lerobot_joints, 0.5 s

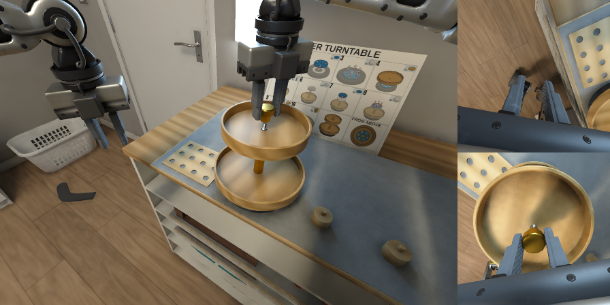R joints 110 26 -91 86 -73 99 -136, 462 -94 229, 0 0 -100, 30 -96 0, 31. L joints 112 46 -104 97 -75 90 -114, 460 220 171, 0 0 -100, 30 -95 0, 27. Torso joints 391. Base. Camera 124 -4 422, 75 -4 -66, -5 -100 0
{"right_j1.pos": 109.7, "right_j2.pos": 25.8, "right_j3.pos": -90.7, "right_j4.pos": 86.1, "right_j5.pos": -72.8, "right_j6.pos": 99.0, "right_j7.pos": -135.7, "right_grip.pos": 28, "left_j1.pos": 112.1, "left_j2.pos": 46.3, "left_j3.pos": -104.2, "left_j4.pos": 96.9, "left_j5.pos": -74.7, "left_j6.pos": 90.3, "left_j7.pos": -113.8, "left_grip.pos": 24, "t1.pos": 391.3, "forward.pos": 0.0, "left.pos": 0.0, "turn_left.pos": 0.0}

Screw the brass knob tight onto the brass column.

{"right_j1.pos": 108.2, "right_j2.pos": 26.4, "right_j3.pos": -91.3, "right_j4.pos": 87.4, "right_j5.pos": -73.8, "right_j6.pos": 97.7, "right_j7.pos": -135.3, "right_grip.pos": 21, "left_j1.pos": 112.2, "left_j2.pos": 46.2, "left_j3.pos": -104.2, "left_j4.pos": 96.9, "left_j5.pos": -74.7, "left_j6.pos": 90.3, "left_j7.pos": -113.7, "left_grip.pos": 24, "t1.pos": 391.3, "forward.pos": 0.0, "left.pos": 0.0, "turn_left.pos": 0.0}
